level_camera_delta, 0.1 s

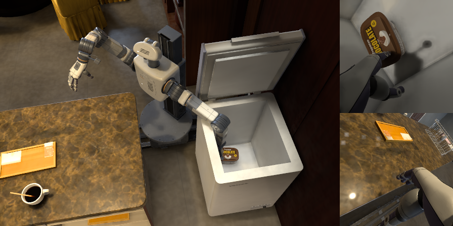R -543 1321 1053, 0 100 0, -69 0 -72, 96, tips 15 -12 123, 21 106 124, 4 106 125, -13 107 122, -28 104 102. L 221 2204 1011, -62 78 4, -77 -60 -22, 93, tips 15 -32 124, 25 -136 106, -2 -145 108, -17 -137 105, -34 -117 92. Base. Camera 2352, -4 84 54, 100 5 0

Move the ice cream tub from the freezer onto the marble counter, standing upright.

R501500499500500500500 L485503496501499507484t500500500i500500500m516508508r500500500l500500499 B500500500
